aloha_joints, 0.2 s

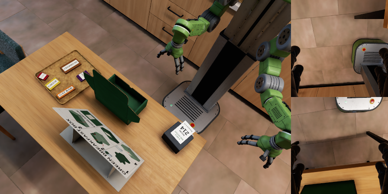R joints -1 -61 92 87 106 164 17, 338 -190 173, 0 0 -100, 0 100 0, 126, tips 18 -74 147, 18 74 147, -18 74 147, -18 -74 147. L joints 35 -21 85 53 111 158 166, 404 427 173, 0 0 -100, 0 -100 0, 126, tips 18 74 147, 18 -74 147, -18 -74 147, -18 74 147. Torso joints 733. Base. Camera 1020 154 1084, -41 -26 -88, -71 69 12
[0.611, -0.369, 1.485, 0.916, 1.937, 2.761, 2.898, 1.00, 0.018, 0.074, 0.147, 0.018, -0.074, 0.147, -0.018, -0.074, 0.147, -0.018, 0.074, 0.147, -0.020, -1.060, 1.606, 1.513, 1.850, 2.857, 0.299, 1.00, 0.018, -0.074, 0.147, 0.018, 0.074, 0.147, -0.018, 0.074, 0.147, -0.018, -0.074, 0.147, 0.733, 0.000, 0.000, 0.000]

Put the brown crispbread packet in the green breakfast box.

[0.611, -0.365, 1.482, 0.915, 1.937, 2.760, 2.899, 1.00, 0.018, 0.074, 0.147, 0.018, -0.074, 0.147, -0.018, -0.074, 0.147, -0.018, 0.074, 0.147, -0.021, -1.058, 1.607, 1.509, 1.850, 2.858, 0.300, 1.00, 0.018, -0.074, 0.147, 0.018, 0.074, 0.147, -0.018, 0.074, 0.147, -0.018, -0.074, 0.147, 0.733, 0.013, -0.043, 0.038]
